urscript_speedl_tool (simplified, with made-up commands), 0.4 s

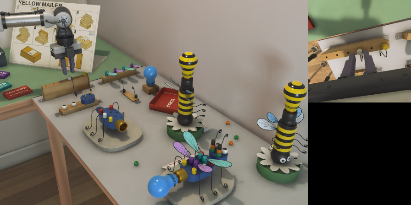R -344 633 1317, -3 100 3, 81 0 58, 21. Base. Camera 1493, 0 51 86, 100 0 0

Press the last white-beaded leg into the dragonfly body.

speedl(in_tool([-0.001, 0.000, 0.031, 0.00, 0.00, 0.02]), a=5)
rq_move(206)
set_base([0.000, 0.000, 0.000])
